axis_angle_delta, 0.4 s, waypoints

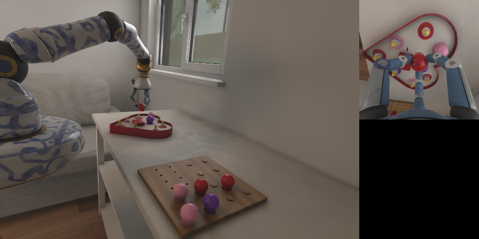R 487 437 119, -1 0 -100, 99 -10 -1, 33, tips 0 -26 146, 22 12 146, -20 12 146. Camera 287 -603 352, 36 89 -27, 93 -36 8

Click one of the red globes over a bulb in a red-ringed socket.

position: -0.6 5.5 -1.5; rotation: 0.16 -0.38 0.91 1.4; gripper: 1.9; thumb: 0.0 0.9 -0.3; index: -1.2 -0.9 -0.6; middle: 1.1 -0.6 -0.5
